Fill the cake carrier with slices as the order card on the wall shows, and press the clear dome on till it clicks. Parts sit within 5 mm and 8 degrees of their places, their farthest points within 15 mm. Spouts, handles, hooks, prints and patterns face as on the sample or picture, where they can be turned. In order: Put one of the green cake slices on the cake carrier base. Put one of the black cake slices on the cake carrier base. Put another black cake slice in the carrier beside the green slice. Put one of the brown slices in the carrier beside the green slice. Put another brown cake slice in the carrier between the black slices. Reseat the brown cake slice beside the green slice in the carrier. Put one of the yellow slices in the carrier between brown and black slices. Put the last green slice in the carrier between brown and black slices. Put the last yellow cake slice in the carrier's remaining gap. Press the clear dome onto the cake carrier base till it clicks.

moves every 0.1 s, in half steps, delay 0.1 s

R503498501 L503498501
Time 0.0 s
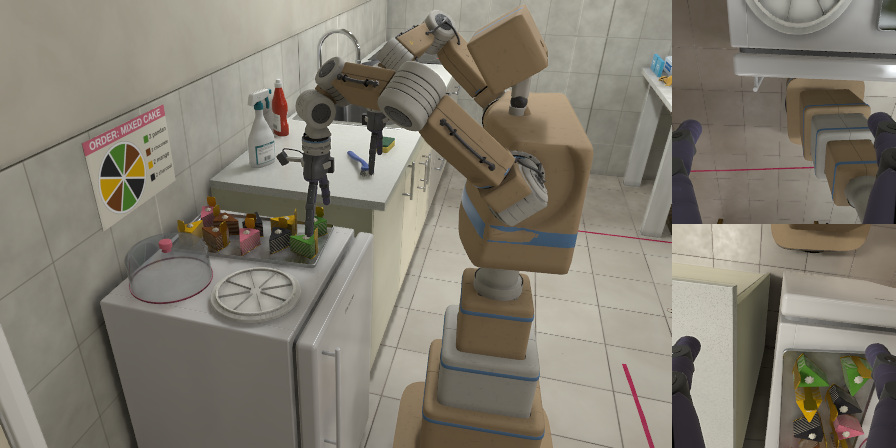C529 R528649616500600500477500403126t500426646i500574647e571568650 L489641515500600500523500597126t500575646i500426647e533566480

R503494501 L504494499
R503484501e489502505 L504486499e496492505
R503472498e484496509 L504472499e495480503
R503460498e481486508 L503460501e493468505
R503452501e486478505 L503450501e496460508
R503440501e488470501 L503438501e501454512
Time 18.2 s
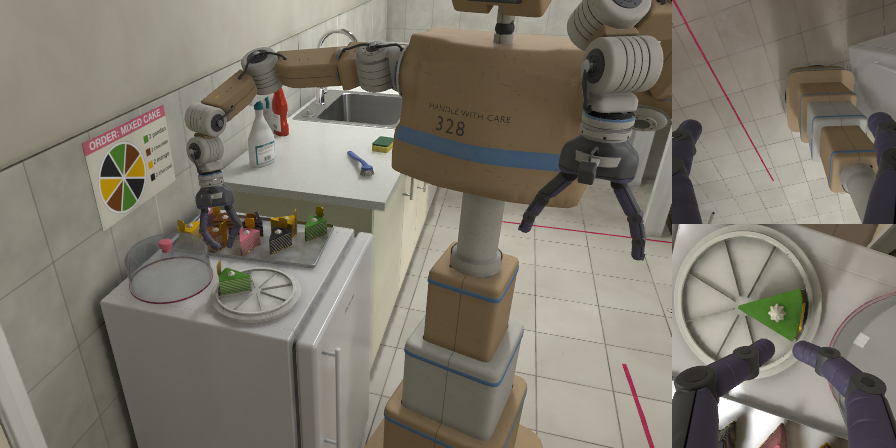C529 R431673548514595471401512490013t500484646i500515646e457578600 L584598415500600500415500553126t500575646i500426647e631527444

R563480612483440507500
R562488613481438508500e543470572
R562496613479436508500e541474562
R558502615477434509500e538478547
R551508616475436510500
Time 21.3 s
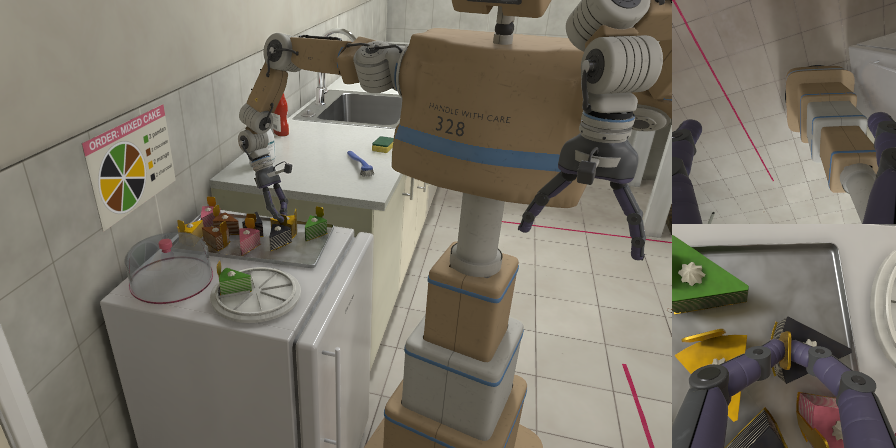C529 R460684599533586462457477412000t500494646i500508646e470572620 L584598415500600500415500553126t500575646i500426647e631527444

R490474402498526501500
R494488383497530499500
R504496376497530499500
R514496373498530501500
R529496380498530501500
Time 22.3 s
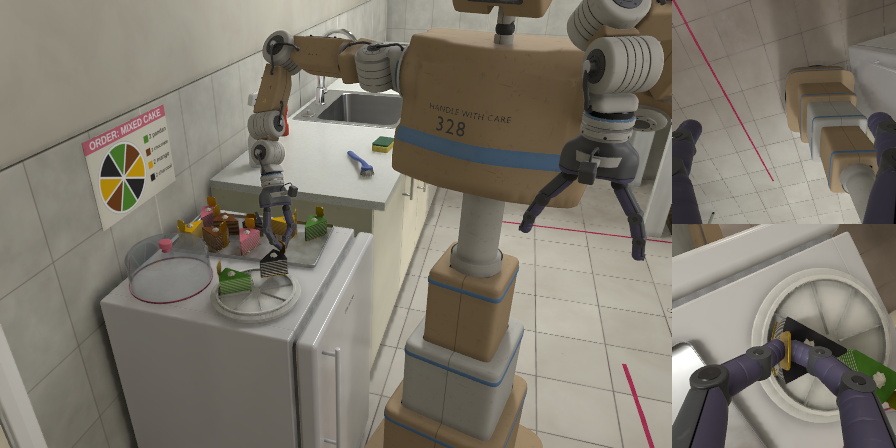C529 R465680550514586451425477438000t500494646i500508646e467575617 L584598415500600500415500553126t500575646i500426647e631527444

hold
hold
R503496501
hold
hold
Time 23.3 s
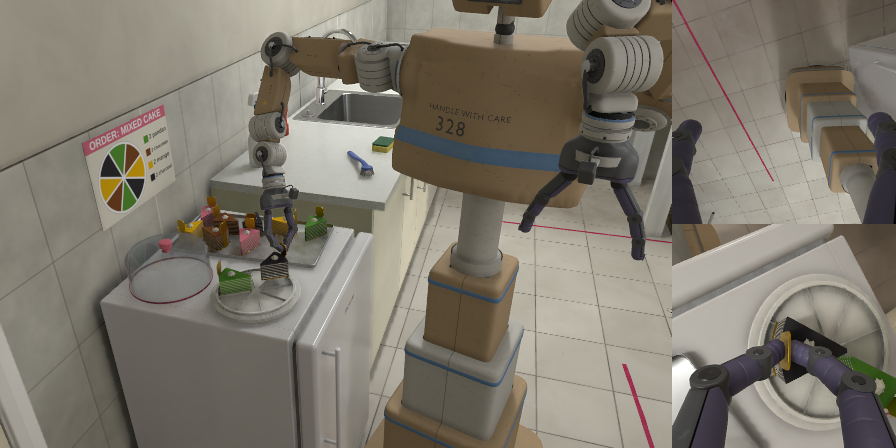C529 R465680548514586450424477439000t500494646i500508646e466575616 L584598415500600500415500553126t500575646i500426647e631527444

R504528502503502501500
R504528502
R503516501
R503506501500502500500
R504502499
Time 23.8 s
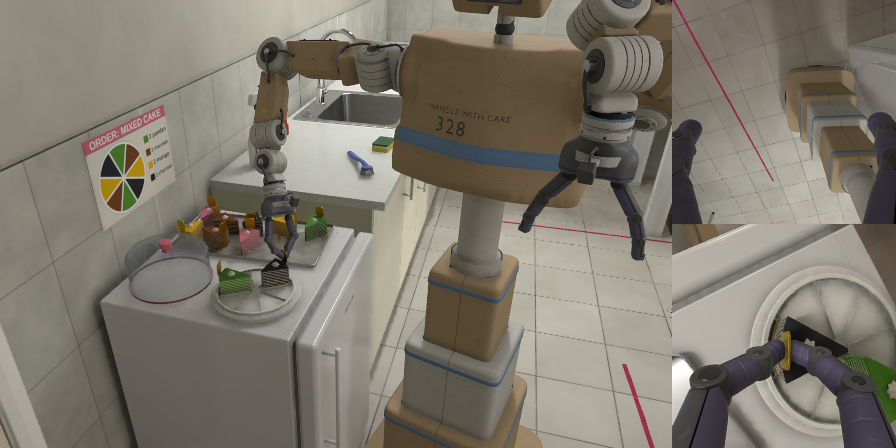C529 R465686549513586451423478440000t500494646i500508646e464577612 L584598415500600500415500553126t500575646i500426647e631527444

hold
R504498502
hold
hold
Rt500506498i500490496
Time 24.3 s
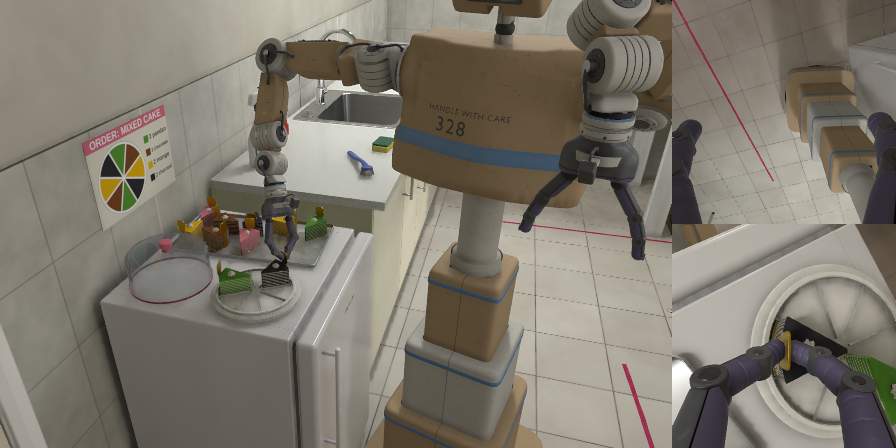C529 R465687549513586451423478440000t500494646i500508646e464578612 L584598415500600500415500553126t500575646i500426647e631527444

Rt500502499i500497499
Rt500499500i500501500
Rt500497500i500503500
hold
hold
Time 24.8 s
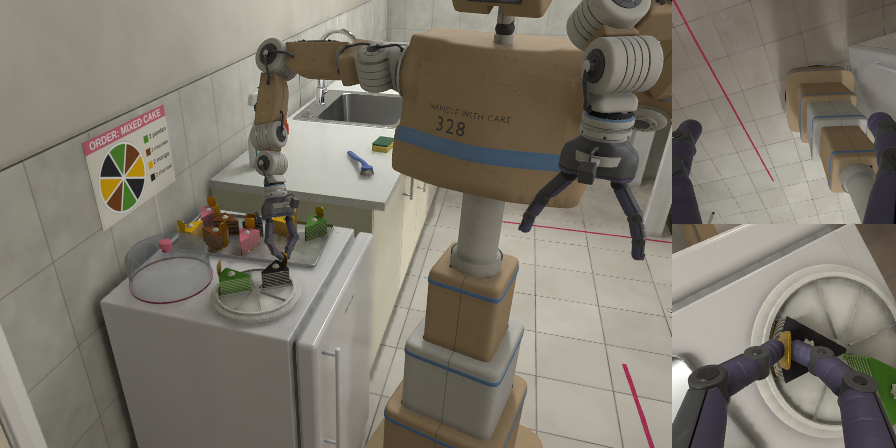C529 R465687549513586451423478440001t500492646i500510647e464577612 L584598415500600500415500553126t500575646i500426647e631527444

R503492501t500494500i500504500
R499476503500498500500t500494500
R495456511503496501500t500495500
R471444532511486505500i500502500
R448440558517476507500
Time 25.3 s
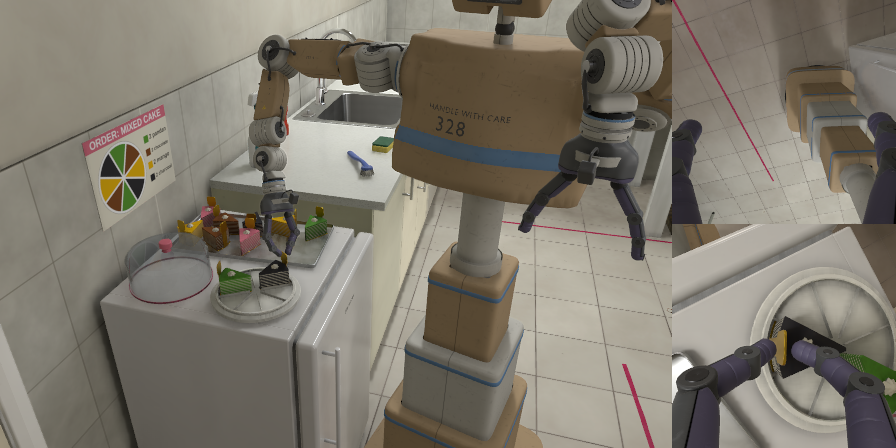C529 R464681550514587453424478438012t500485646i500514646e467574617 L584598415500600500415500553126t500575646i500426647e631527444

R432450581522468507500
R435466596526464506500
R454480610528458505500
R472488617529452504500
R470498621528448502500
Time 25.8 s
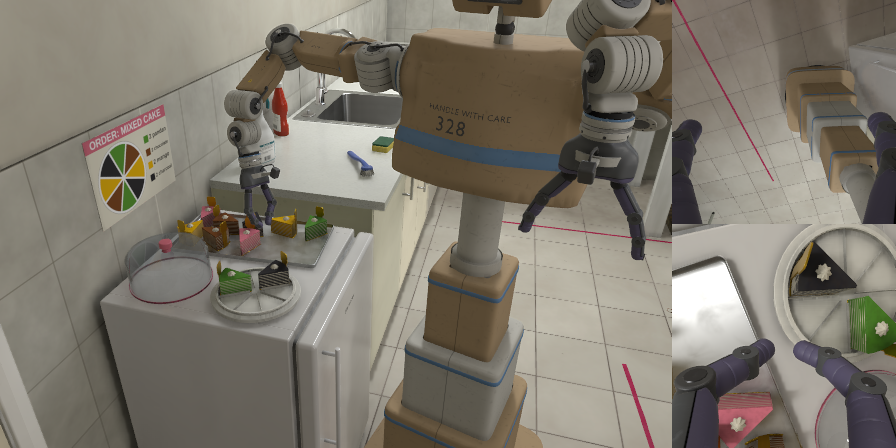C529 R450672573519595476448489415014t500485646i500515646e469570619 L584598415500600500415500553126t500575646i500426647e631527444

R456506618528448498500
R448518611525452495500
R448526604524456493500
R462532578518466495500
R478532549512478496500
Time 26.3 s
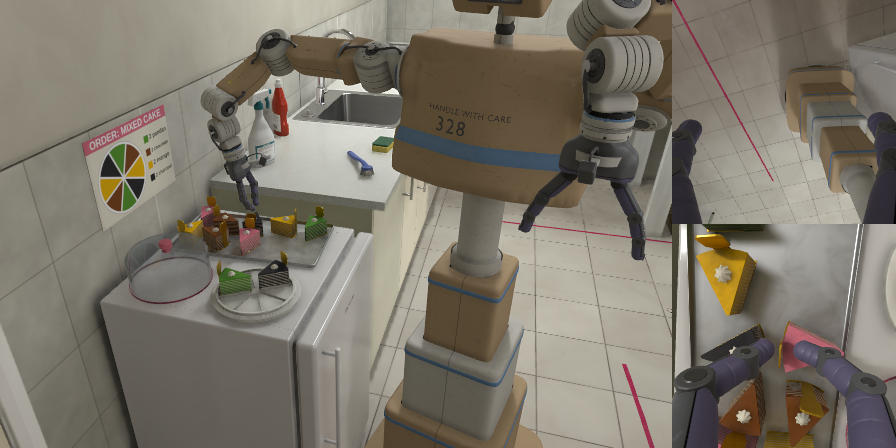C529 R438676602526596505486509401014t500485646i500515646e461576608 L584598415500600500415500553126t500575646i500426647e631527444

R493522525507488500500
R500506510
hold
hold
R503512501
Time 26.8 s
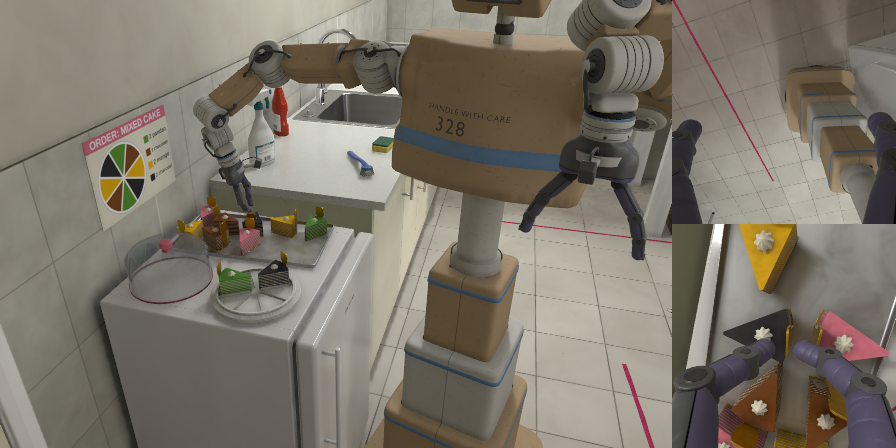C529 R436680607527596511494513401014t500485646i500515646e460579605 L584598415500600500415500553126t500575646i500426647e631527444

R503524501502500499500
R504532499
R504534499t500505500i500495500
R506528501
R504518502t500505500
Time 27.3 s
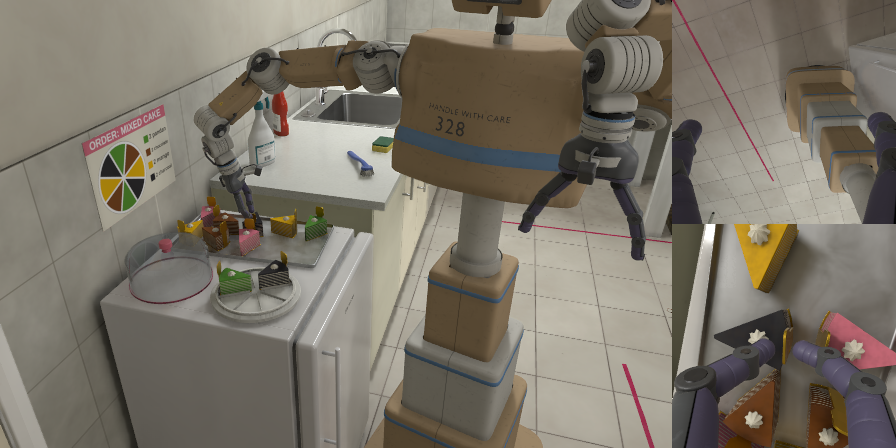C529 R436687607527596511494514401008t500487646i500512646e458584601 L584598415500600500415500553126t500575646i500426647e631527444

Rt500505500i500496500
R503500501t500505500i500496500
Rt500505500i500496500
Rt500501499i500498499
Rt500504497i500493496
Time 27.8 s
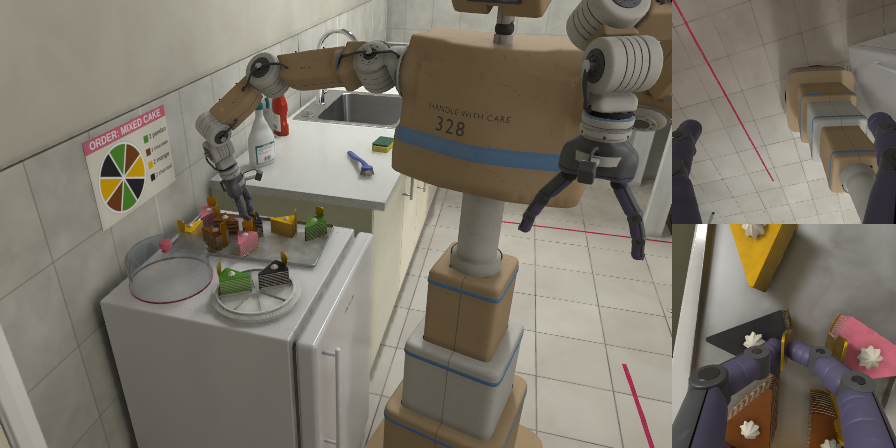C529 R436689607527596512494514401000t500493647i500508647e458585601 L584598415500600500415500553126t500575646i500426647e631527444

Rt500508495i500489494
R503492501t500509496i500489495
R503474501
R504448499
R504416492499502503500
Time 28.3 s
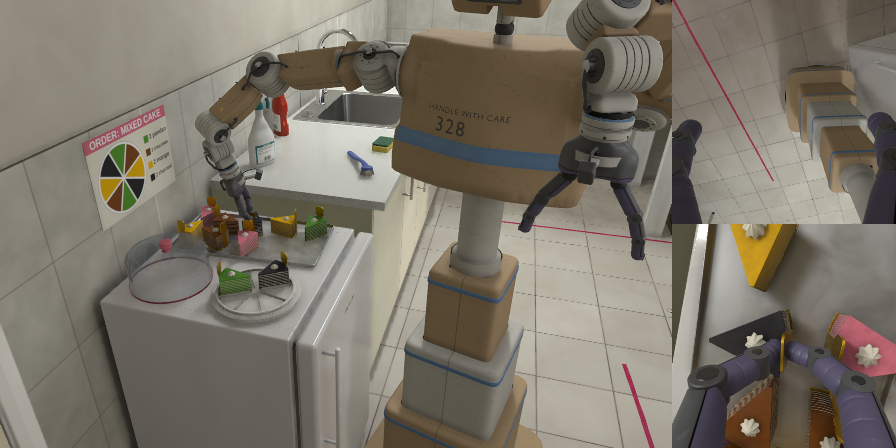C529 R436686607527596512494514401000t500493646i500507646e459582603 L584598415500600500415500553126t500575646i500426647e631527444

R503392483499504506500i500489495
R503386462494510509500
R501402438491516511500
R498438409484524511500
R495472391480530509500
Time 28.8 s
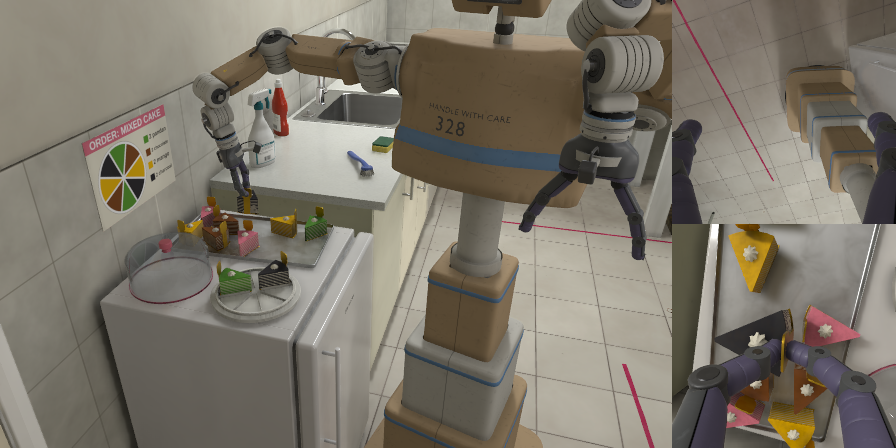C529 R435662597520598505485508402000t500493646i500507646e465570613 L584598415500600500415500553126t500575646i500426647e631527444

R493492378478534503500
R494496373479536498500
R494498373483536493500
R494496373487536492500
R493496374493536490500
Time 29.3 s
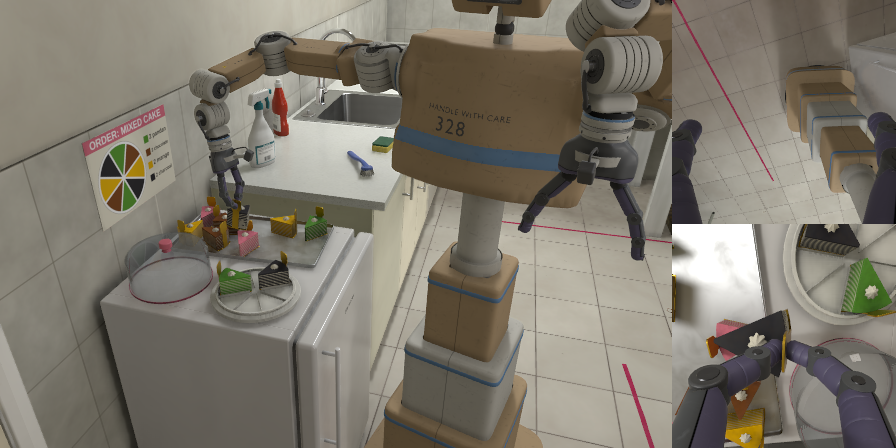C529 R433661565518597484456493411000t500493646i500507646e459575605 L584598415500600500415500553126t500575646i500426647e631527444

R494496375499534488500
R494498373507534485500e464520381
R495502374511534485500e466510360
R492512376518534487500e482500337
R497532395522530490500e497506324
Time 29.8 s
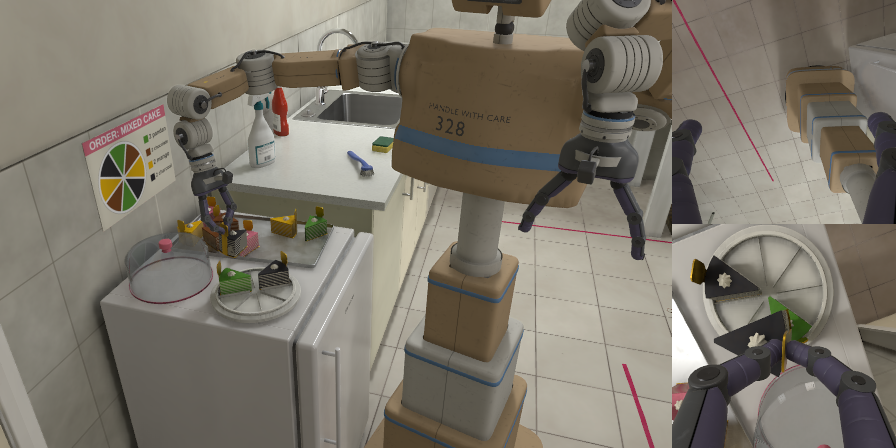C529 R431661535524595481433502426000t500493646i500507646e453579583 L584598415500600500415500553126t500575646i500426647e631527444

R495540430517520496500e512514360
R498540465e516522414
R503526493501502502500e508516465
R504508502
hold
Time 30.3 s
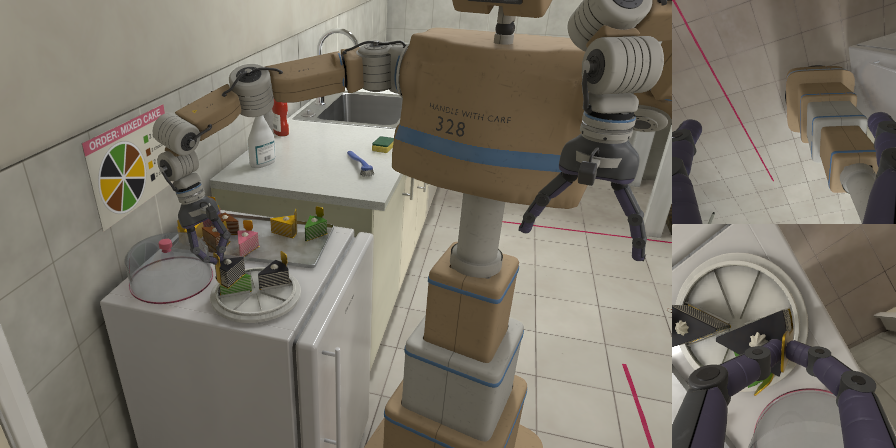C529 R429671520526596488423513438000t500493646i500507646e454582556 L584598415500600500415500553126t500575646i500426647e631526444

R506496501
R507500500
R508512502502500499500
R511528502503502498500e510520469
R511548502504502499500e516534460
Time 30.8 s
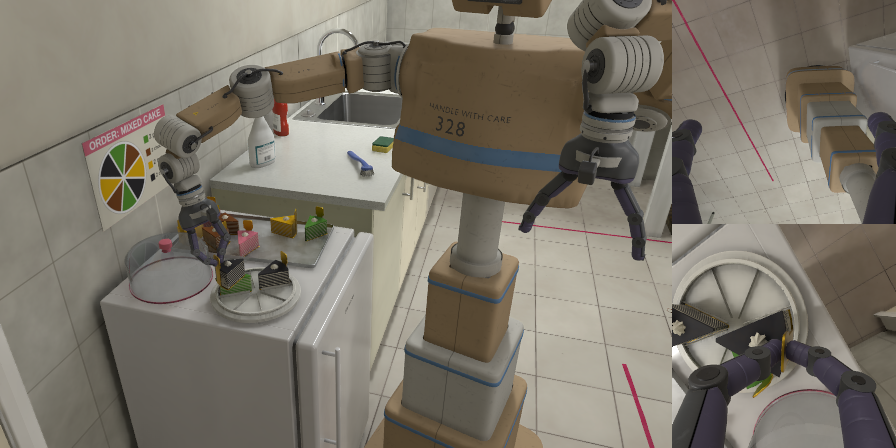C529 R430673519527596488423514438000t500493646i500507646e455584553 L584598415500600500415500552126t500575646i500426647e631527444

R508560502503500501500e522546455
R507550503e523544462
R505530504e516532474
R504516502e511520485
R506510501e508514487
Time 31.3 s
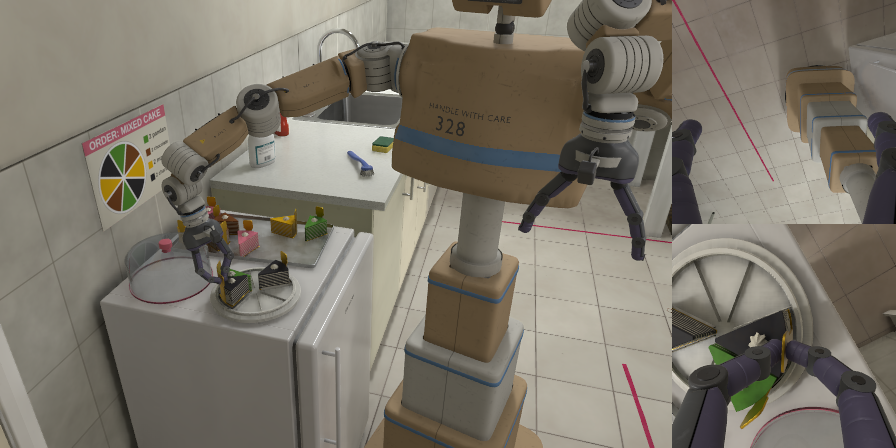C529 R430685520527596490423516439000t500493646i500507646e458592547 L584598415500600500415500553126t500575646i500426647e631526444

R506504501e506508491
hold
hold
R507496503
hold
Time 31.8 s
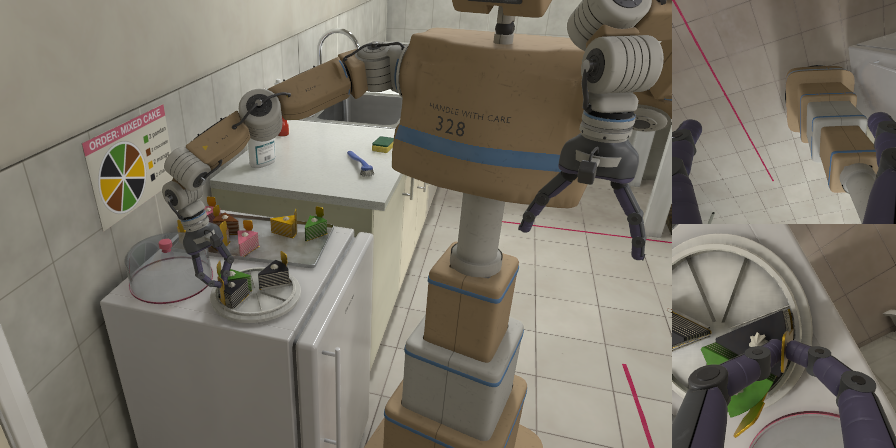C529 R430687519527596490423515439000t500493646i500507646e459594546 L584598415500600500415500553126t500575646i500426647e631527444

hold
hold
hold
R508494504
R511494505
